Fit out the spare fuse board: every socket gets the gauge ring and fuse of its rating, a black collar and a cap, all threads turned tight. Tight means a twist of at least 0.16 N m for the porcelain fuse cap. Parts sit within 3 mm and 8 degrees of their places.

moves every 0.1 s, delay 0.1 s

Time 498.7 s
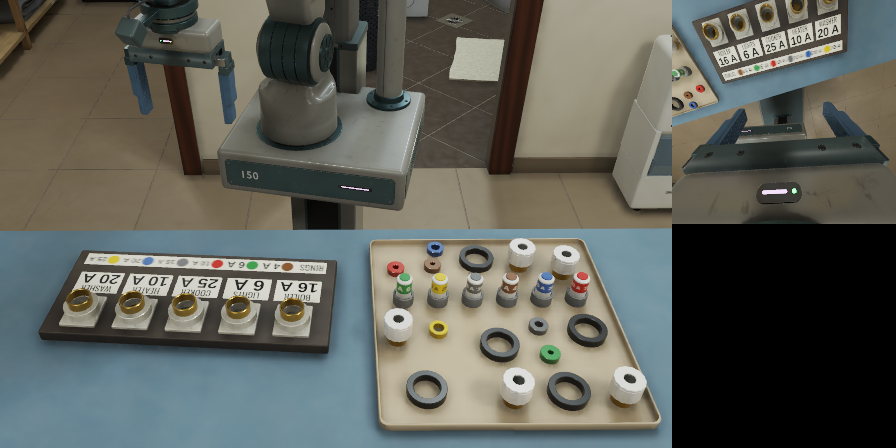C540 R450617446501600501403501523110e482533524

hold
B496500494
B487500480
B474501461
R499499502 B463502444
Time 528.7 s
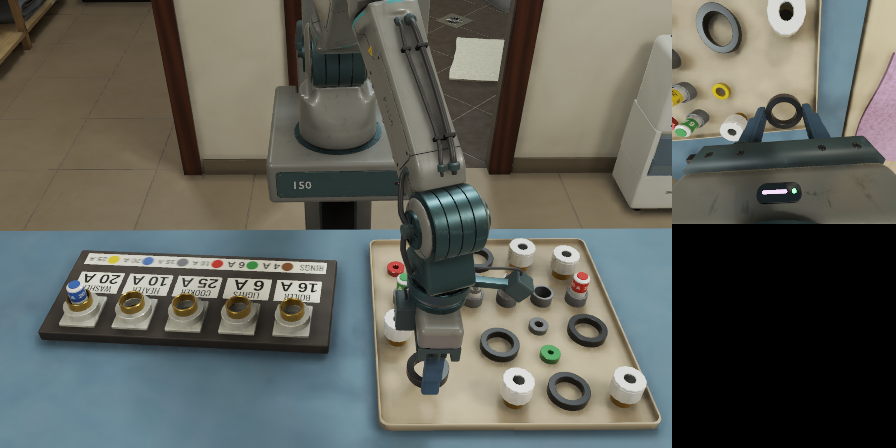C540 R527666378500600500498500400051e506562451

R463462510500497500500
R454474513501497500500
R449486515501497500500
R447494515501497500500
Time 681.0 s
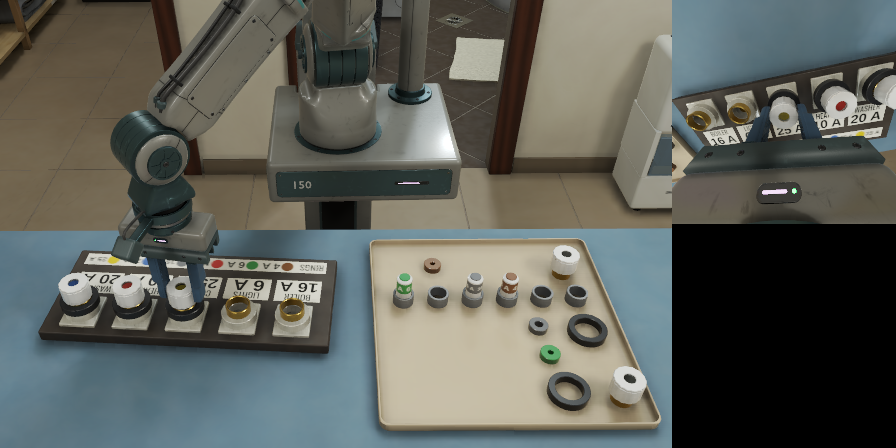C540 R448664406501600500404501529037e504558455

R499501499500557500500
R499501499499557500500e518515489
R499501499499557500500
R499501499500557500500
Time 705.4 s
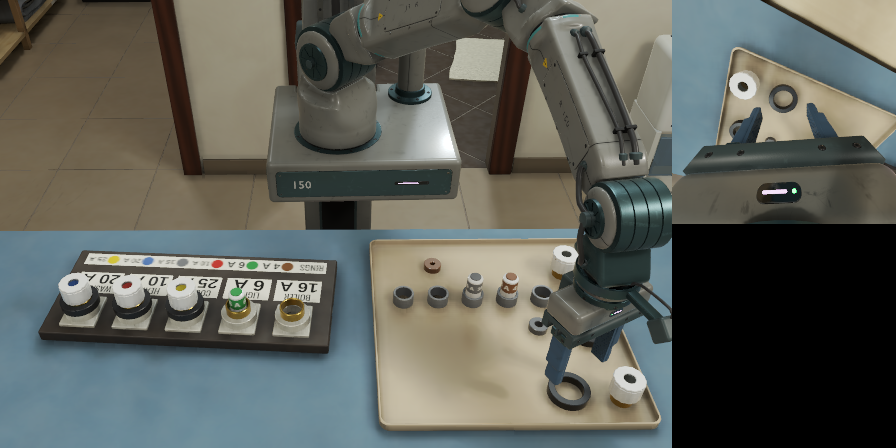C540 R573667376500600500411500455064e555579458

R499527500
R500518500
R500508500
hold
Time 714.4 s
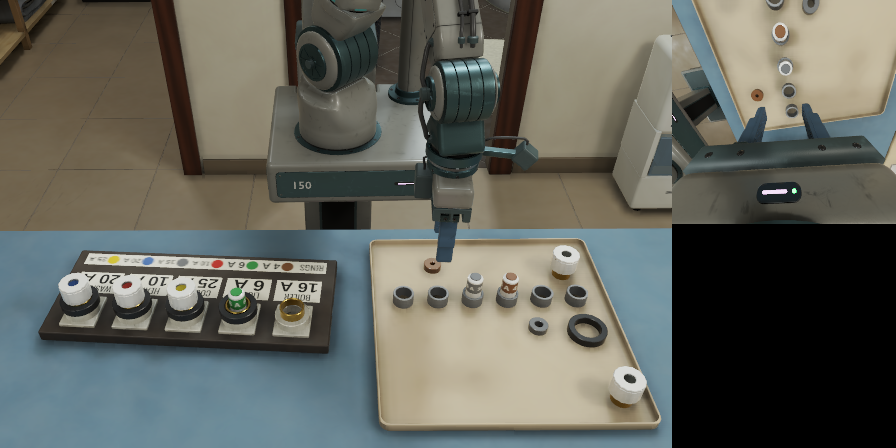C540 R539654421500600500493500400051e524541489

R554500512501491499500e520505504
R555500512501491499500
R555500511500491500500
R555503511500491500500
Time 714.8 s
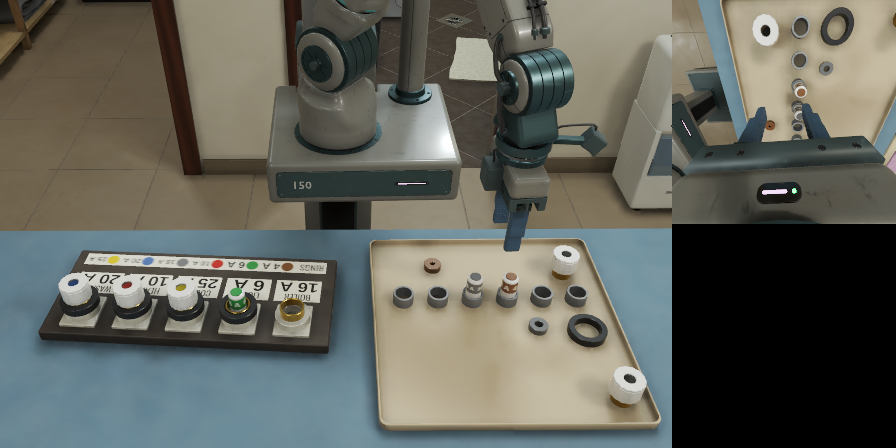C540 R562654426500600501506501400051e531543491

R554506511500491500500
R546513509500493499500
R535518507500495499500
R519519504500497499500
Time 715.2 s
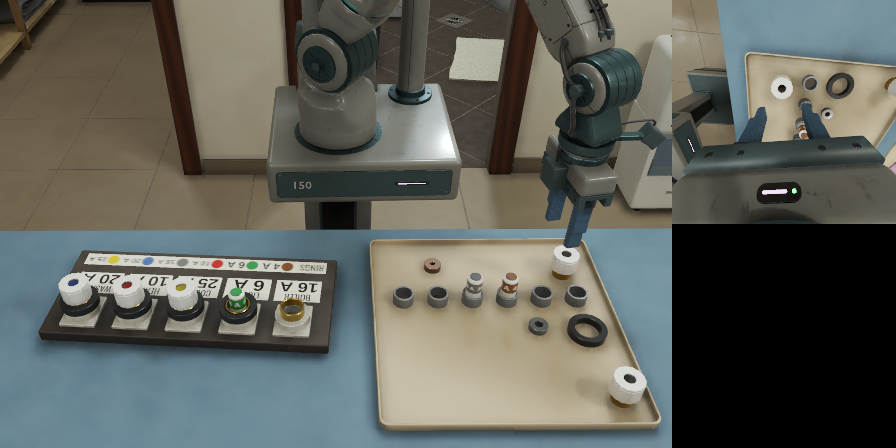C540 R582658430500600500517500402051e540547490

R507516501
R501509500
hold
hold
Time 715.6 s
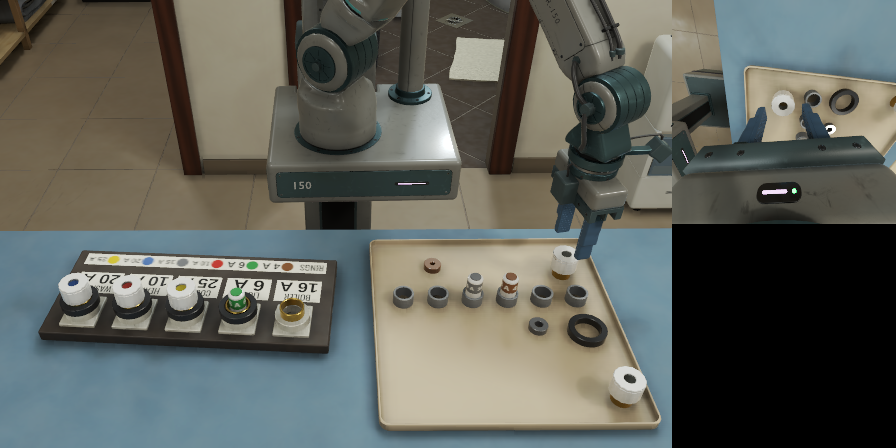C540 R585663431500600500519500402051e545550488

hold
R498506500e505502501
R498513501
R498519501
R499520500
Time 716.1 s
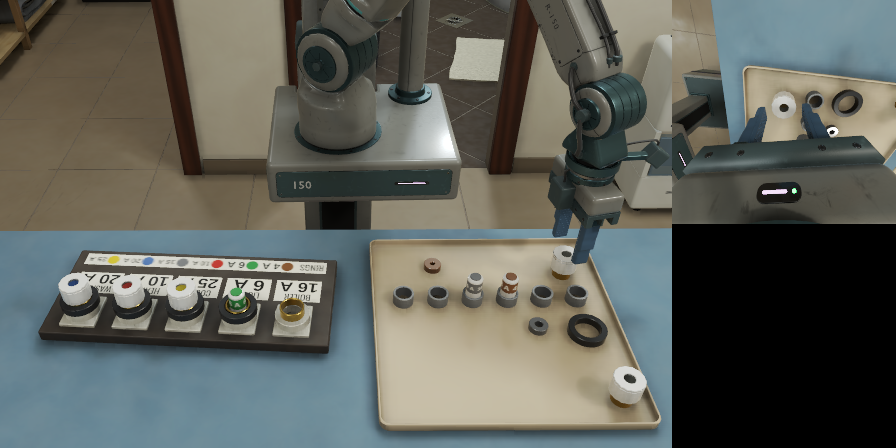C540 R585667431500600500519500402051e546551488

R499517499
R500513500
R500506500499500500500
hold
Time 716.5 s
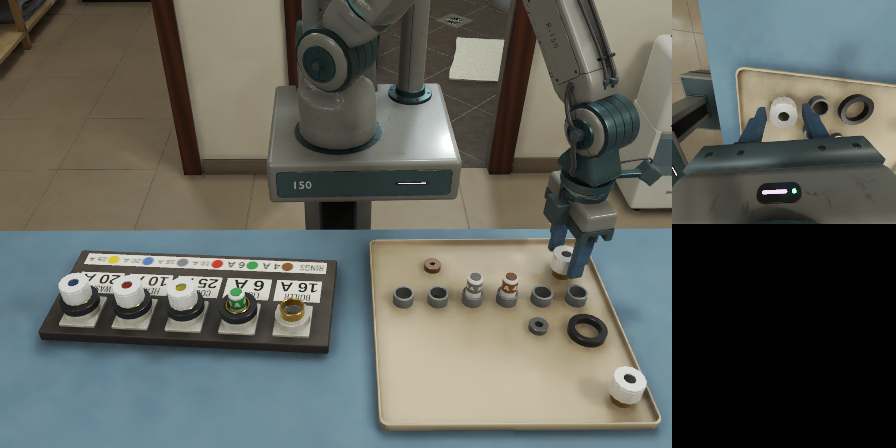C540 R584673431500600500519500402051e549554485

hold
R500500500500500500460
R500500500500500500460
R500500500500500500465
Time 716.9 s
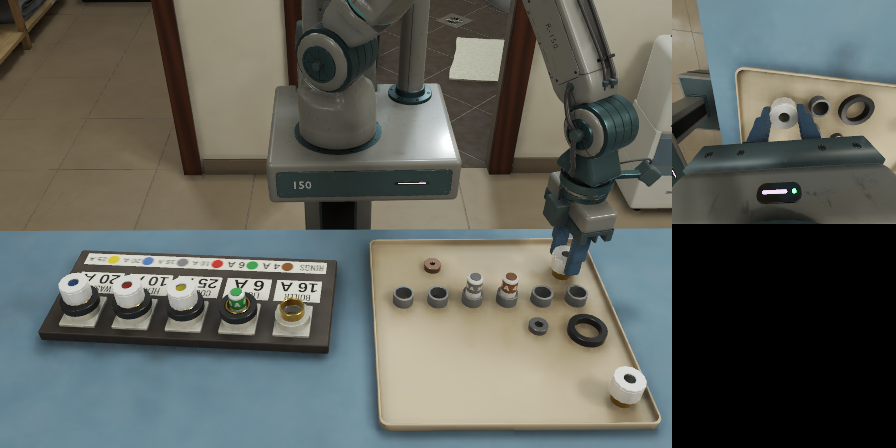C540 R584673431500600500519500402036e549554485

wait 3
R500491500
R499480500
R497465500500498500500
R494455499500497500500
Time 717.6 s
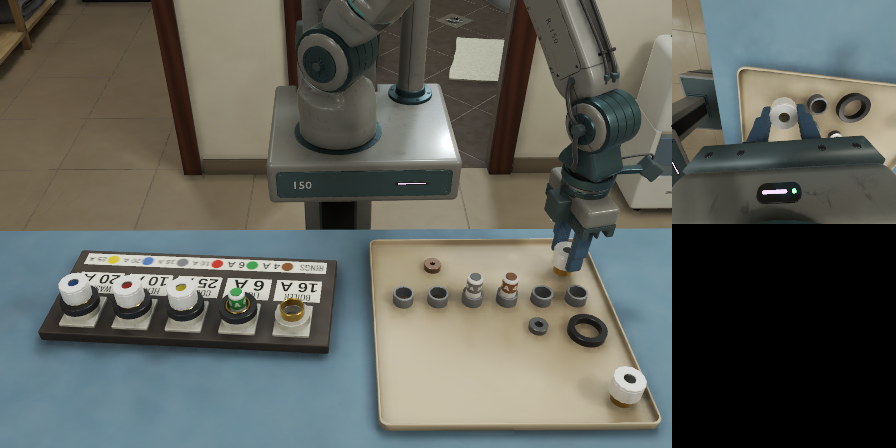C540 R584670431500600500519500402036e548552486

R486451497500495500500
R475453495500494501500
R462463493501493501500
R453474491501493500500
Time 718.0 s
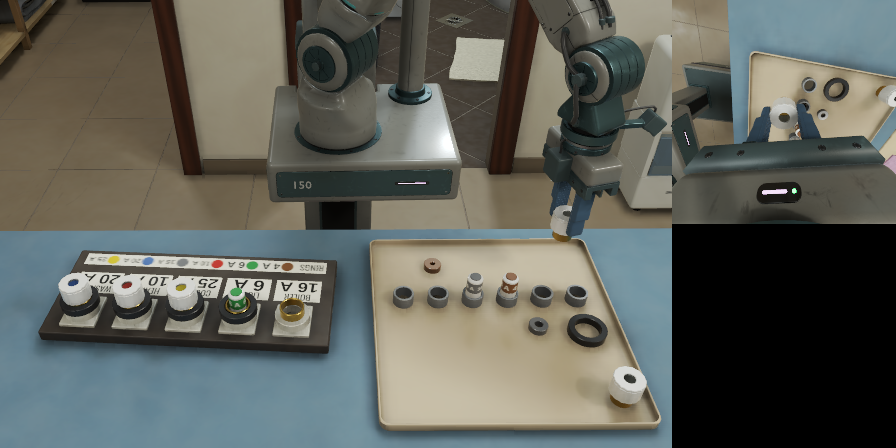C540 R579651430500600499526499403036e537545492

R448486489500493500500e475490506
R445494488500493501500
R445499489500493501500
R444500488500493500500
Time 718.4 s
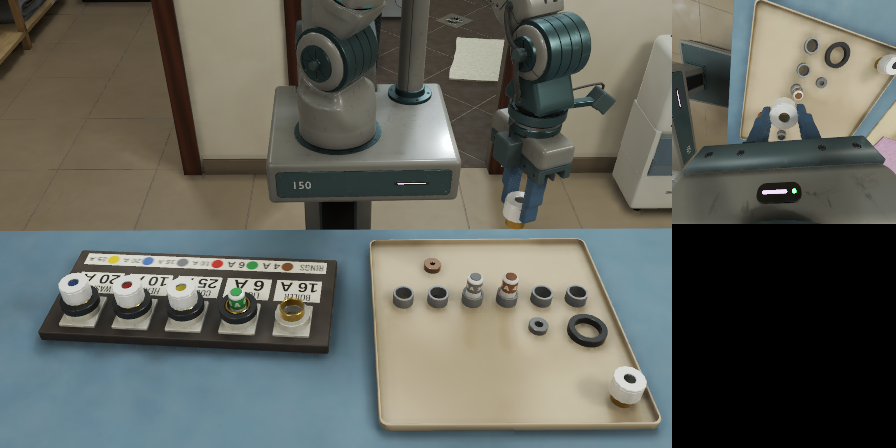C540 R559644425500600500535500406036e526540494

R444500488500493500500
R445500489500493501500
R445500489500493501500
R444500489500493500500
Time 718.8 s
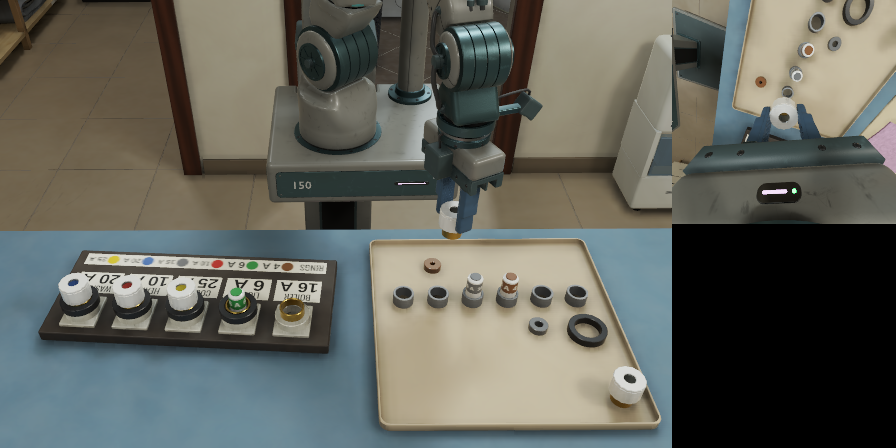C540 R536644420500600500544500410036e518538493

R444500489500493500500
R444500488500493501500
R445500488500493501500e492502490
R444500489500493501500e492503488
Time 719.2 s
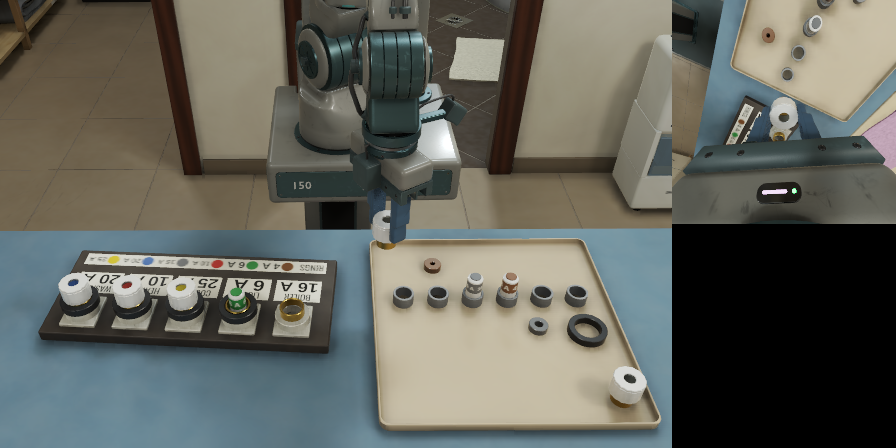C540 R514644415500600500553500415036e512538490

R445499489500493500500e490504486
R444499488500493500500e488505484
R444501488499493501500e487506482
R445502489499492501500e486507480
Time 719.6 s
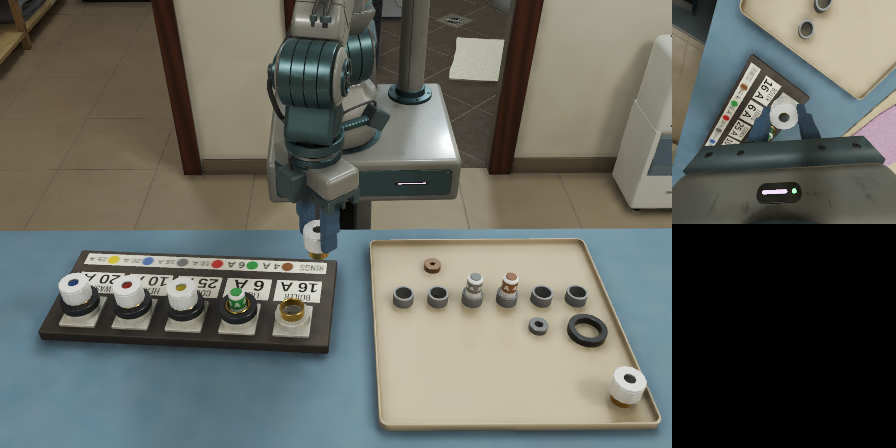C540 R491644410500600500562500421036e508540484

R449503490500493500500
R454506491500493500500
R469512493500494501500
R484516496500496501500
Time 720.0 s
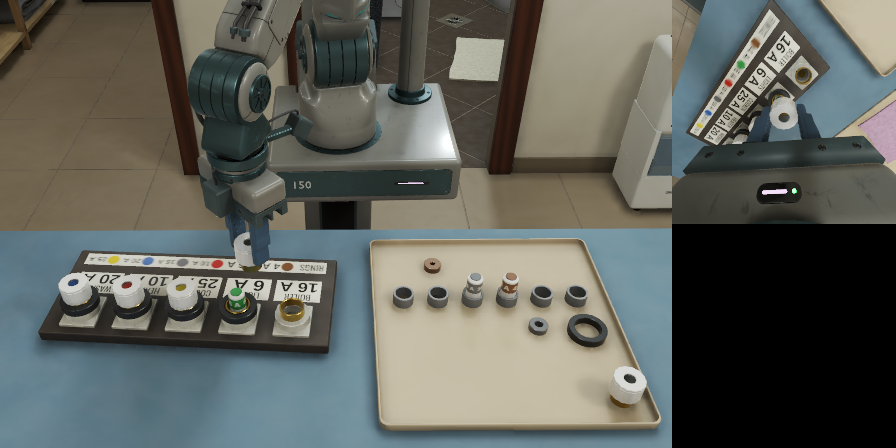C540 R470645406501600500569500428036e502543476

R495517498
R499513500500499500500
R500508501
hold
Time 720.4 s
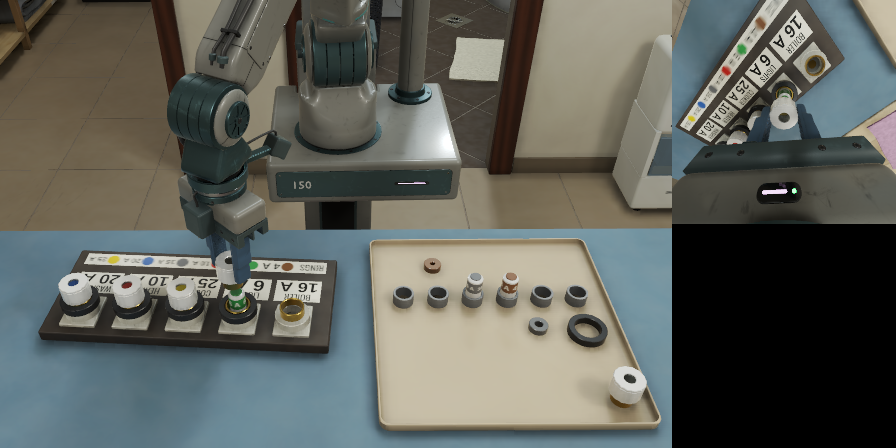C540 R466652405500600500572500431036e500546471

R500500500
hold
R500500500
R501504500
R501508500
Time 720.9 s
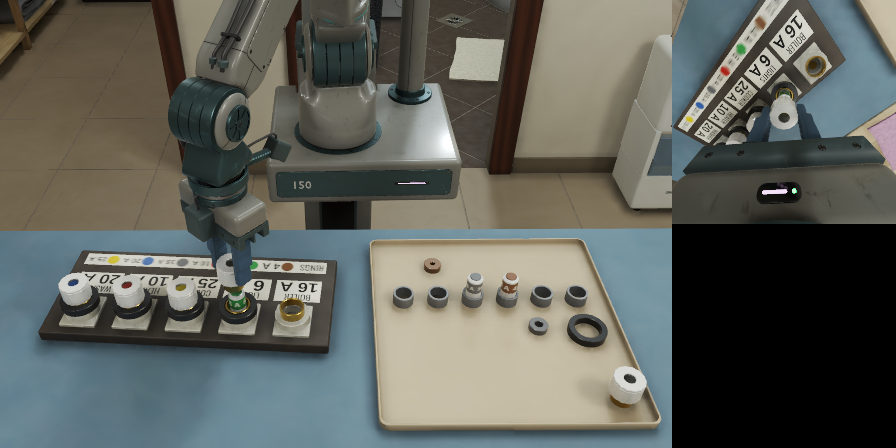C540 R466652405500600500572500431036e500546471

R501512500e496503497
R500514500e493503496
R500513500e493502496
R500511500499500500500e494502496
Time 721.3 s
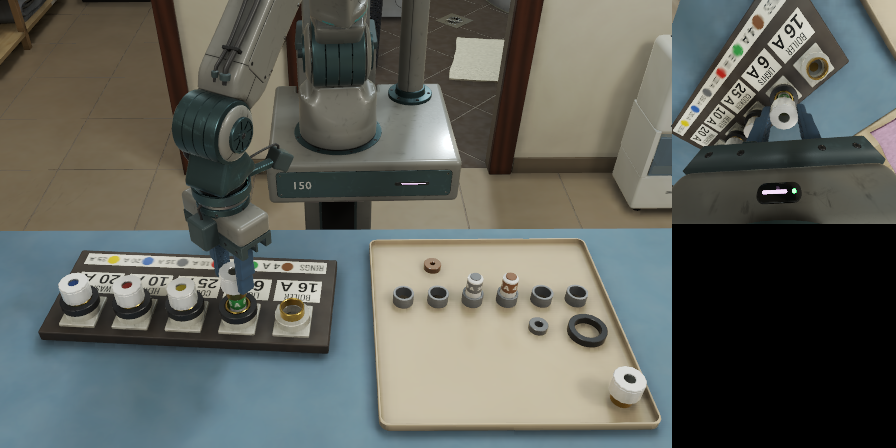C540 R466657405500600500572500431036e499547470

R500509500e495502498
R500507500e494502498
R500505500e494501499
R500504500500504500500e496501499
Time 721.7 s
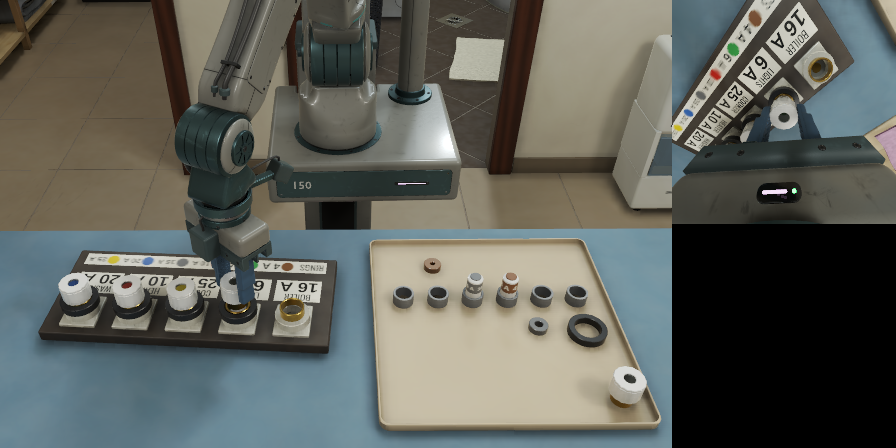C540 R466661405500600500572500431036e497548468

R500502500500522500500
R500501500500543500500
R500501501500555500500
R500501501500557499500
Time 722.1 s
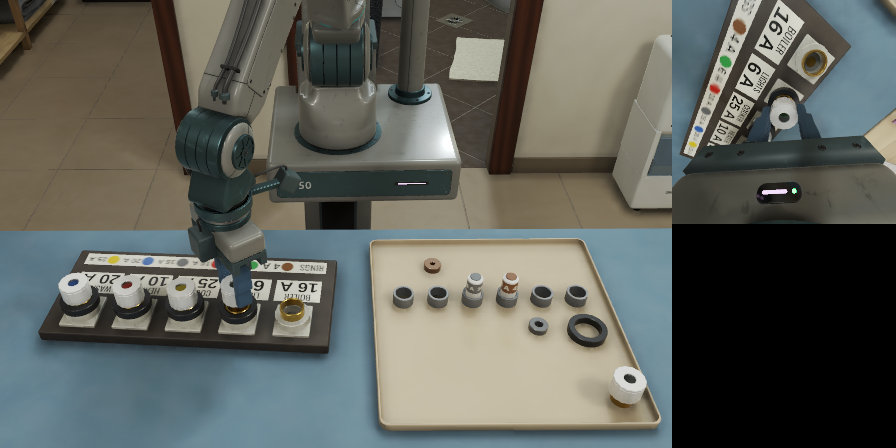C540 R466662405500600500549500413036e497548468

R500501501500558499500e517505493
R500501501499558499500
R500501501499557500500
R500501501500557500500e518506492
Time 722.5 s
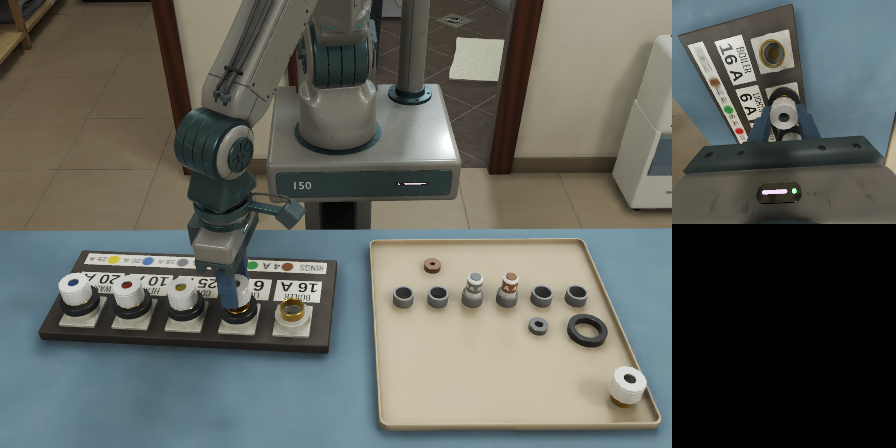C540 R466662405500600500471500404036e504550465

R500501501500558499500
R500501501499558500500
R500501501500557500500e520509492
R500501501500557500500
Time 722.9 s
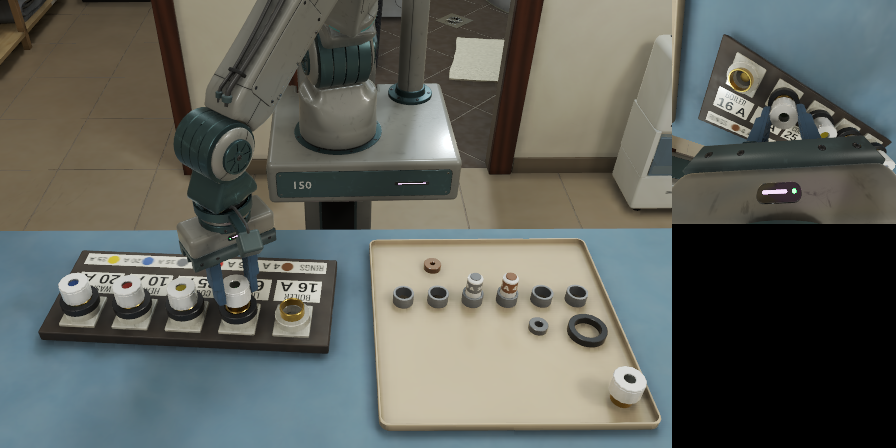C540 R466662405500600500411500455035e510552462

R500501501500558500500
R500501501500558499500e521513490
R500501501500557499500
R500501501500557500500
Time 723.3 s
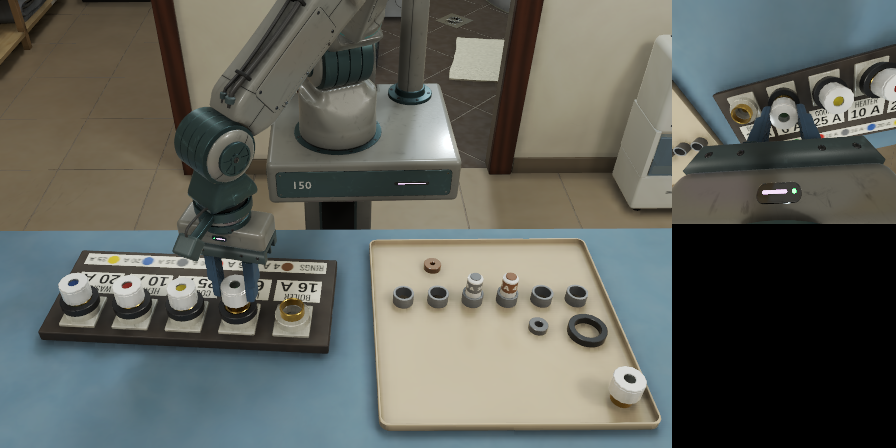C540 R466662405500600500406500534035e519557459

R500501501500557500500e520516490
R500501501500558499500
R500501501500558499500
R500501501500557499500e519519489
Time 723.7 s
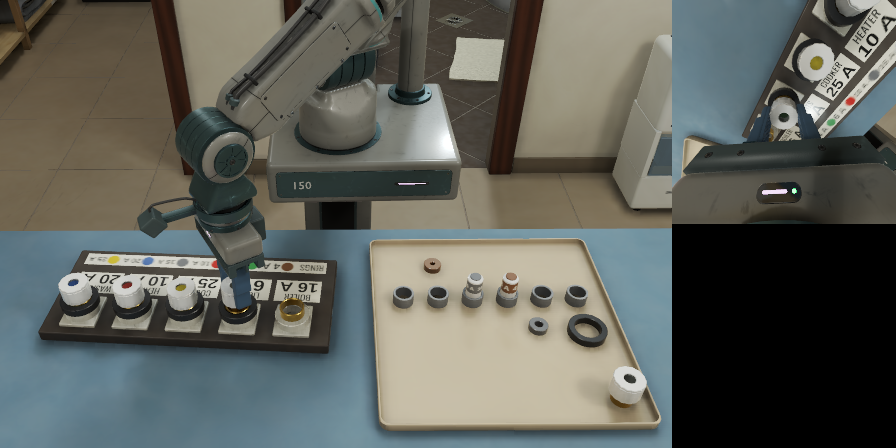C540 R466662405500600500459500591035e527563455

R500501501500557500500
R500501501500557500500
R500501501500558500500e516521491
R500501501500558500500
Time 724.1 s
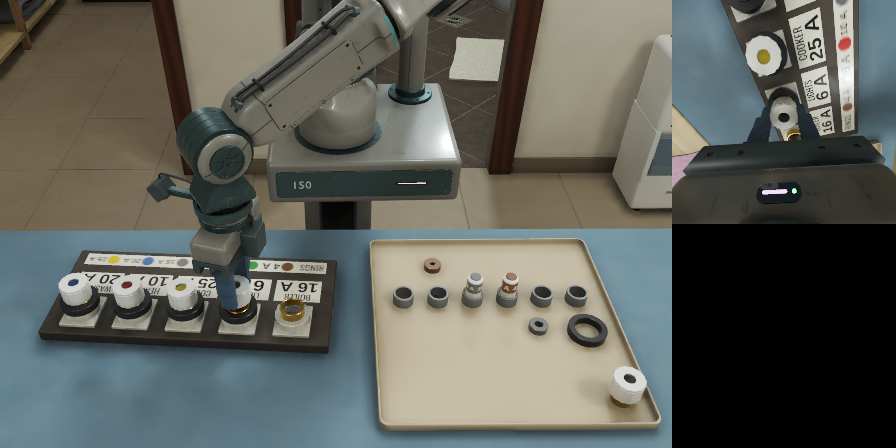C540 R466662405500600500538500593035e534571451

R500501501500558500500
R500501501500557500500e513522491
R500501501500557500500
R500501501500557500500
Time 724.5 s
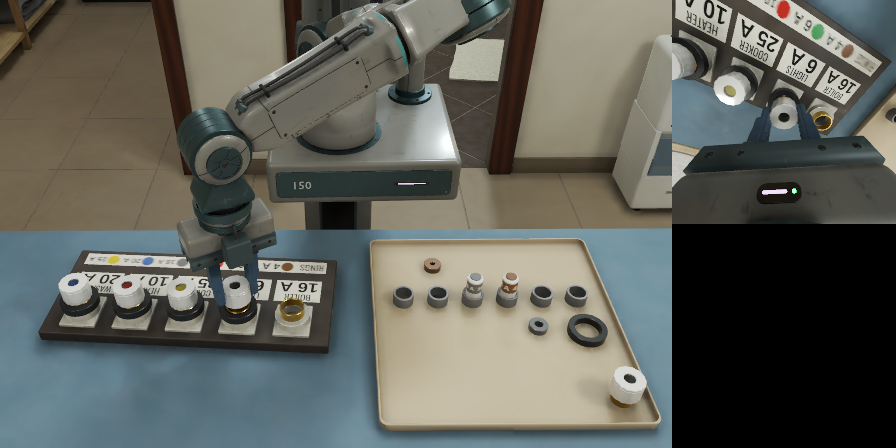C540 R466662405500600500593500536035e539579448

R500501501500558500500e510522492
R500501501500558500500e511526491
R500501501500558500500e510529490
R500501501500554500500
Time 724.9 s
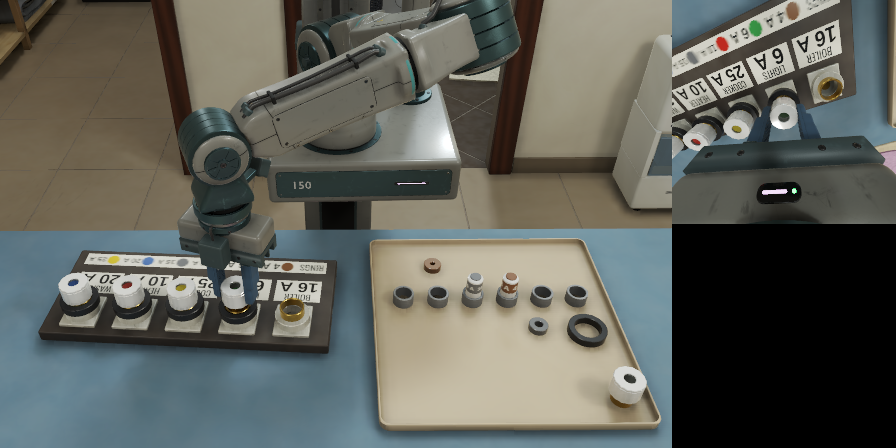C540 R466663405500600500591500458035e543588444

R500501501500535500500
hold
hold
hold
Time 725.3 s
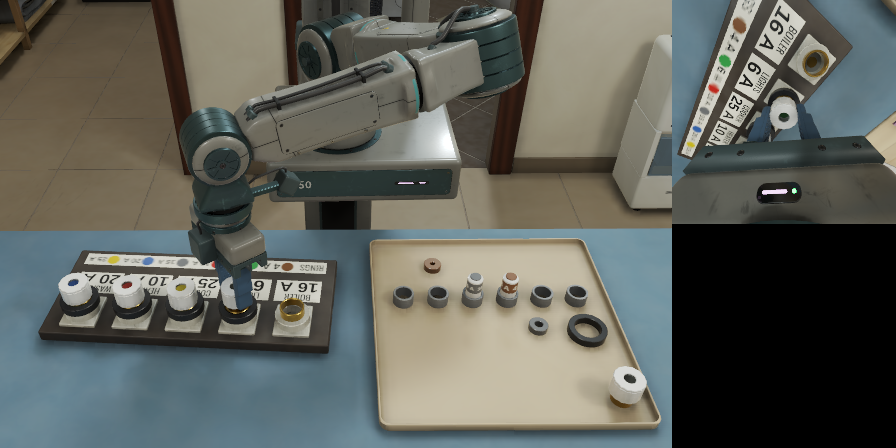C540 R466663405500600500558500419035e545594442

R500501501500500500513
hold
hold
hold
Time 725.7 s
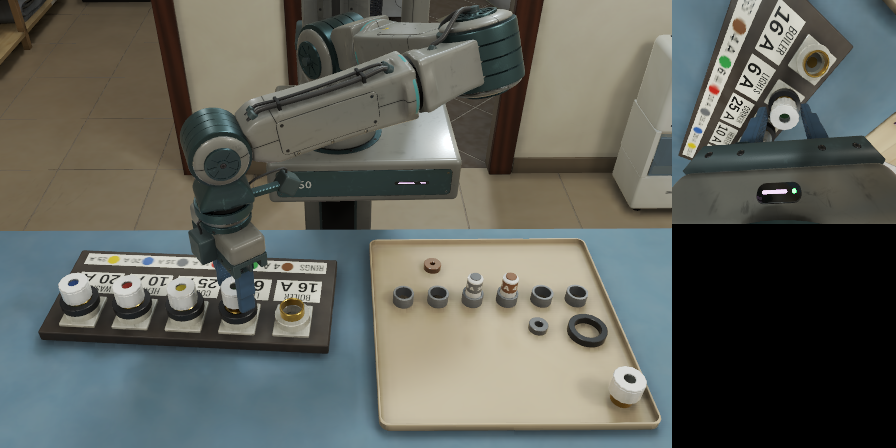C540 R466663405500600500558500418048e545594442

R500499500500487500500e499499500
R500499500500466500500
R500500500500449500500e496485505
R500500500501443500500
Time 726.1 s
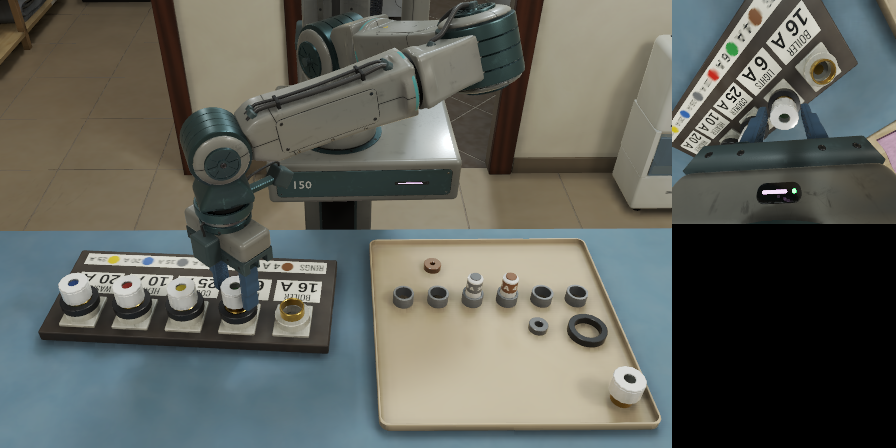C540 R466663405500600499579500439048e545592443

R500500500501442500500e493482506
R500499500500442500500
R500500500500442500500e492481507
R500499500500442500500
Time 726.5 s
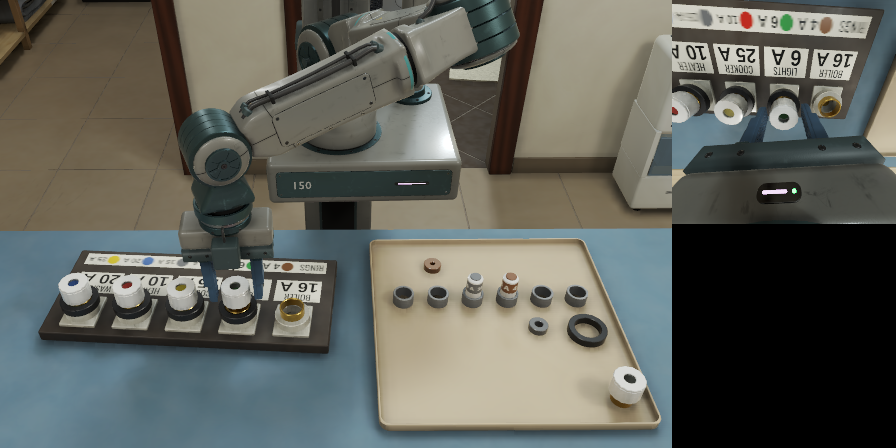C540 R466663405500600500599500516048e542585445

R500500500500442500500e490481507
R500499500500442500500
R500500500500442501500
R500500500500442501500e487481509
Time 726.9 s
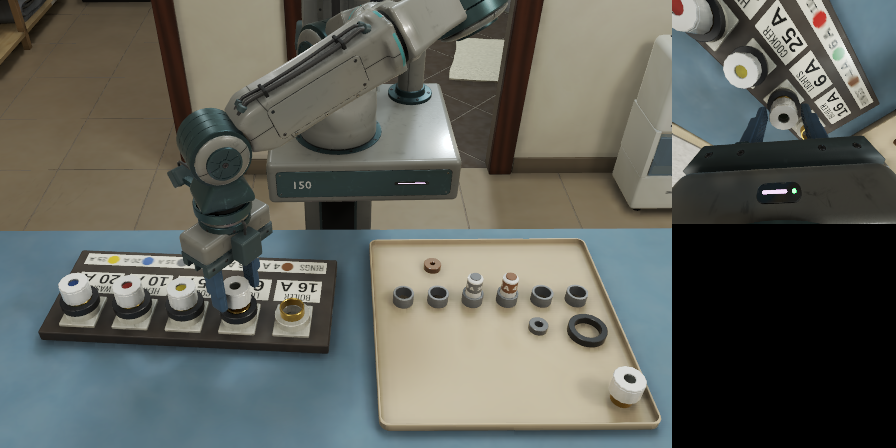C540 R466663405500600500556500583048e537577448

R499500501500442500500
R499500500500442500500e485482508
R500499500500442500500
R500499500501443501500
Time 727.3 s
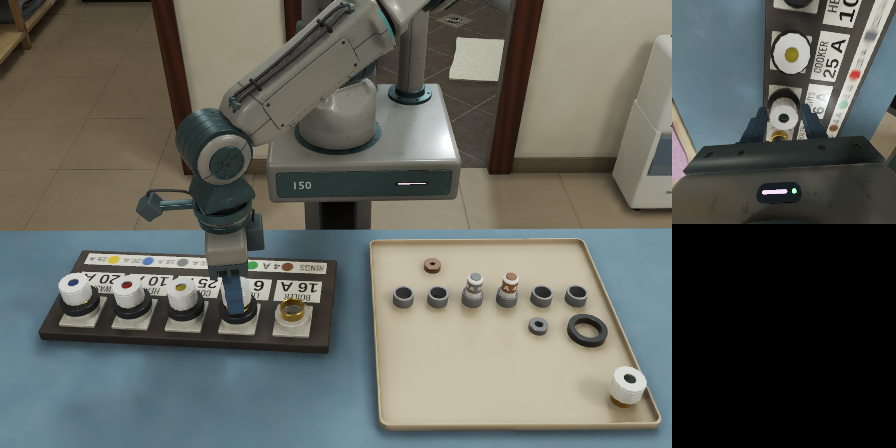C540 R466663405500600500477500597048e531568452

R500499500500443501500e482483510
R500500500500442500500
R500500500500442500500
R499499500500442500500e481486509
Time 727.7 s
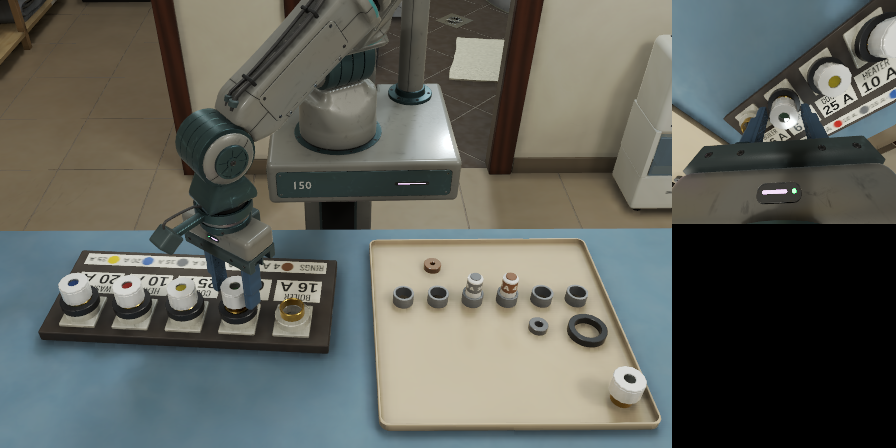C540 R466663405500600500414500550048e524561456

R500499500500442501500
R501500500501442501500
R500500500501442501500
R499500500500443500500e482491507
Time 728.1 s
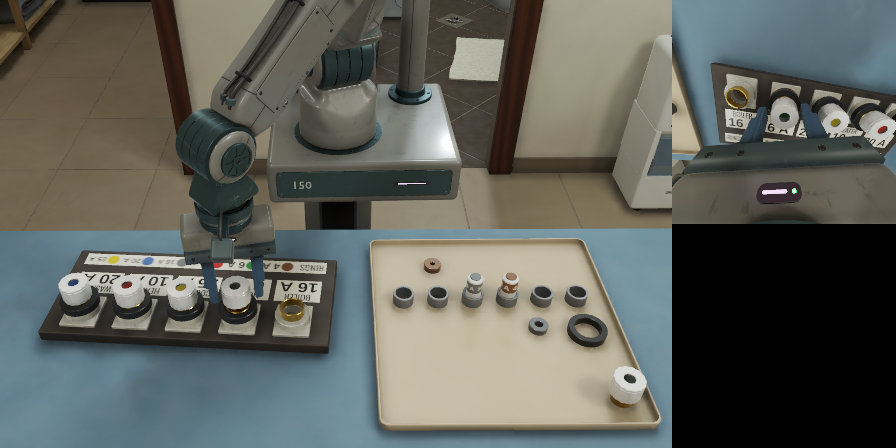C540 R466663405500600500404500471048e516556460

R500500500500443500500
R501500500500442500500
R500499500500442501500
R499499500500442501500e484494507
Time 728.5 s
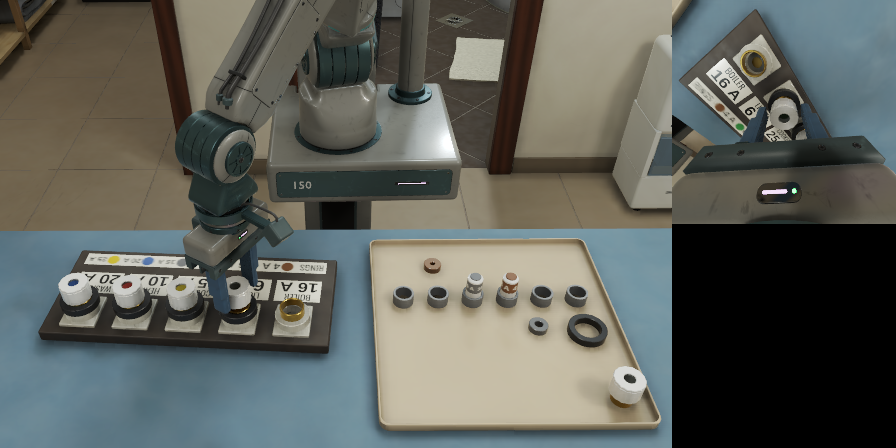C540 R466663405500600500455500411048e508552463

R500500500500442501500
R500500500500442500500
R500499500501443500500
R500499500501443500500
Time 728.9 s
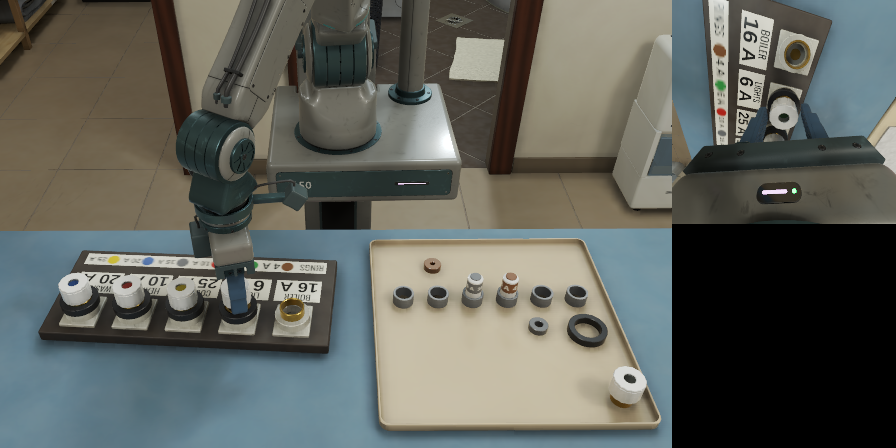C540 R466663405500600500534500406048e501549466

R501500499500454500500
R500500500500476500500
R500500500500493500500
R500500500
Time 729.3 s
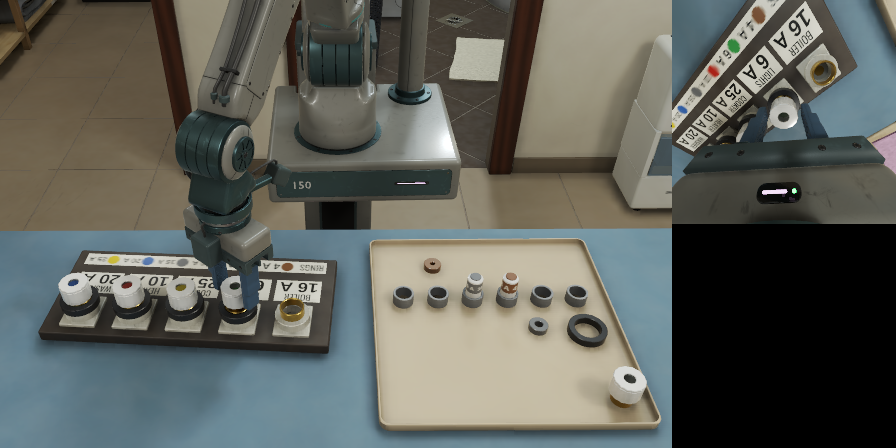C540 R466662405500600500576500436048e495548468

hold
R499500501500501500460
R500500500500501500460
R500500500500500500463
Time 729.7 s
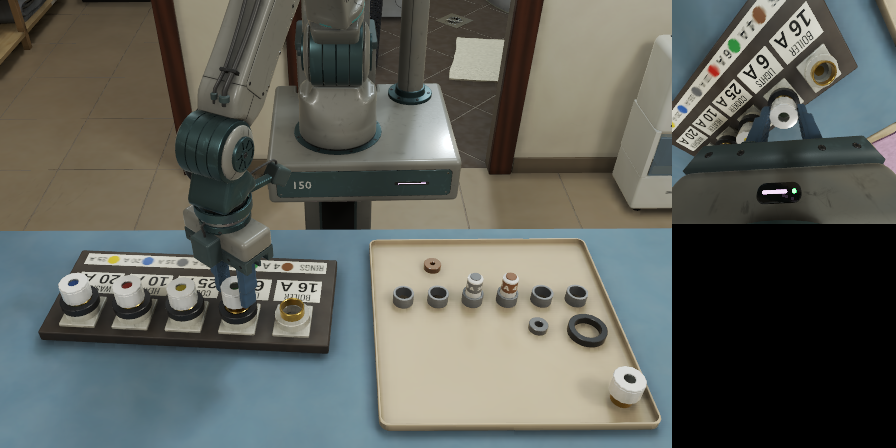C540 R466662405500600500576500435037e495548468

hold
R500500500500504500500
R500500500499523500500
R500500500499543500500
R500500500500554500500
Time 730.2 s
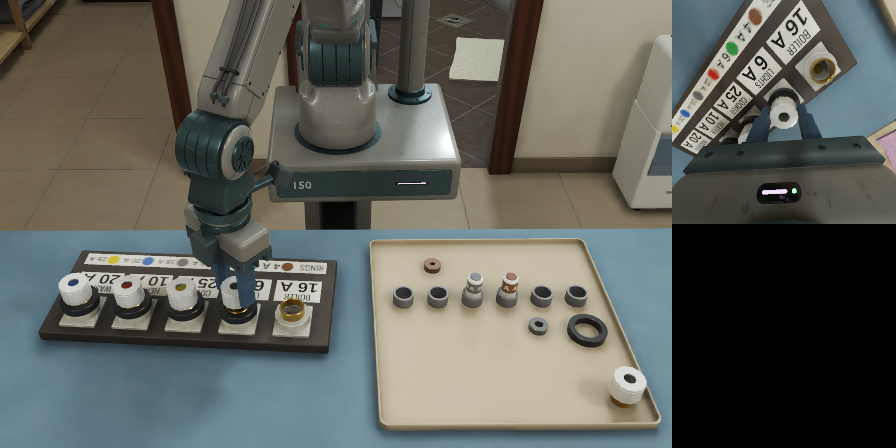C540 R466662405500600500568500427037e496548467

R500500500500557499500
R500500500499558499500
R500500500499558500500
R500500499499557500500e518505493
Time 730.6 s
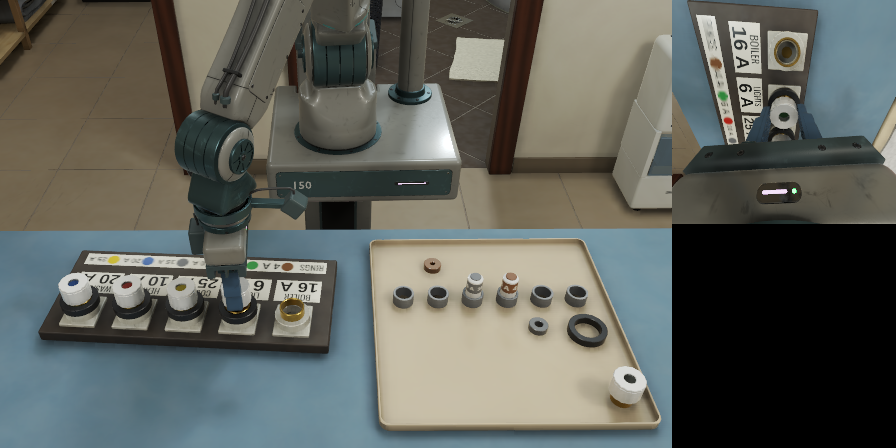C540 R466662405500600500497500400037e501550465

R500500499499557500500
R500500499499557500500
R500500499499557500500e518508493
R500500499499558500500
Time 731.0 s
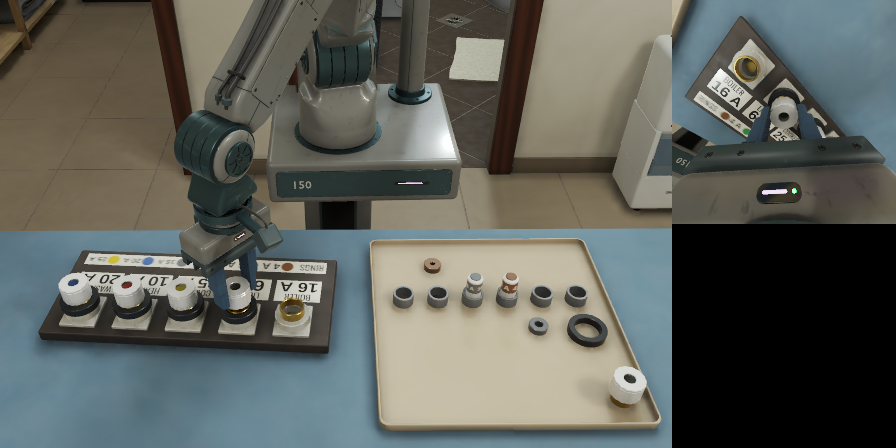C540 R466663405500600501425501433037e508552463

R500500499499558500500
R500500499499557500500e520510492
R500500499499557500500
R500500499499557500500
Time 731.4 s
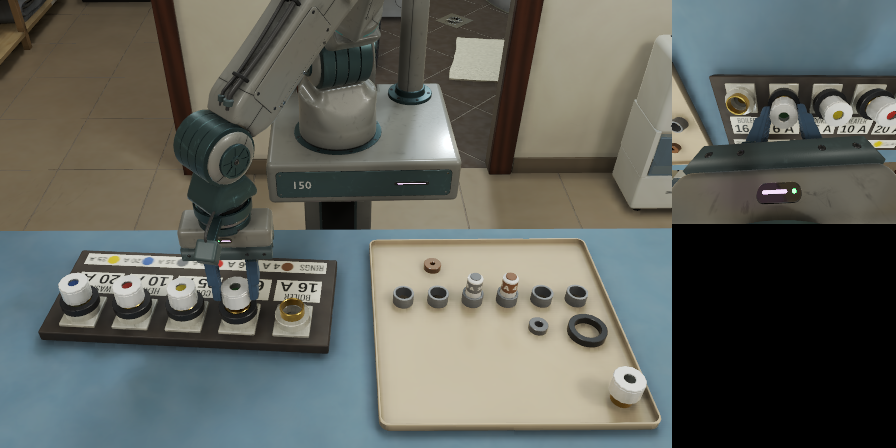C540 R466663405500600501400500508037e516556459

R500500499499558500500e520514490
R499500499500558500500
R499500499500557500500
R499500499499557500500e519518491
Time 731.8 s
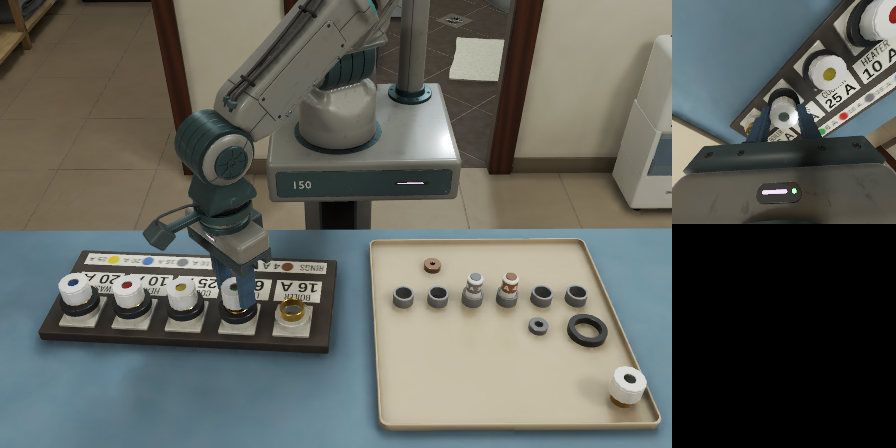C540 R466663405500600501437500578037e524561456

R499500499499557500500
R499500499499558500500
R499500499499558500500e517519490
R499500499499557500500
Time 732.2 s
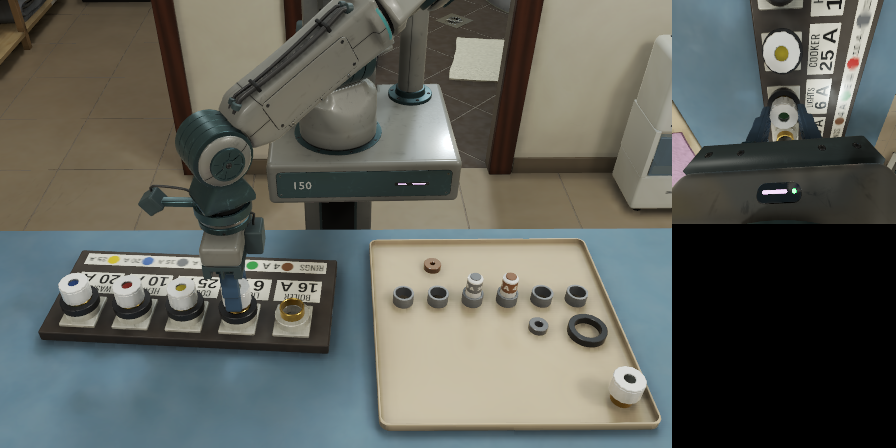C540 R466663405500600500513499599037e531569452

R499500499500557500500
R499500499500558500500e514521492
R499500499499558500500
R499500499500557500500e513522492
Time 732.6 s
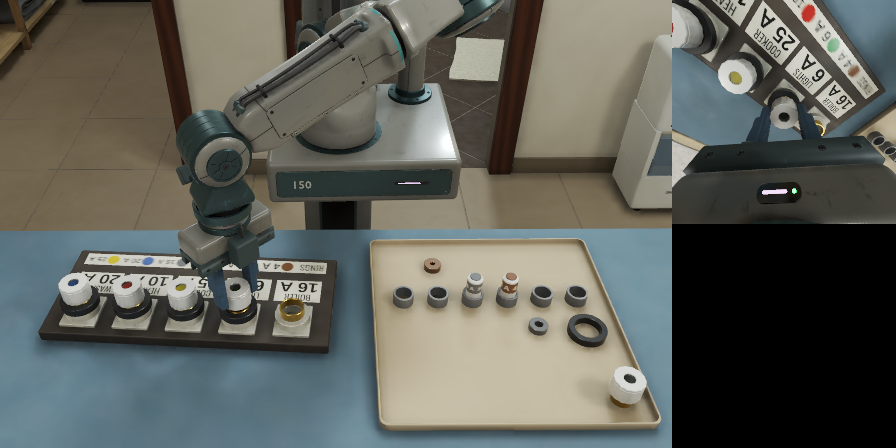C540 R466663405501600500581499559037e537577448

R499500499500557500500
R500500499500558500500
R500500499500558500500e509520493
R500500499500557500500
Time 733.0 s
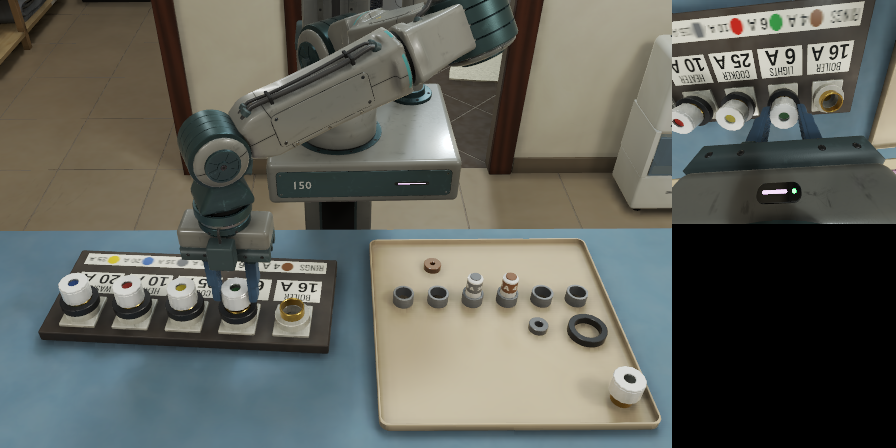C540 R466663405500600500598500483037e542585445

R499500499500554500500e506520493
R500500499500535500500
R500500499500514500500
hold
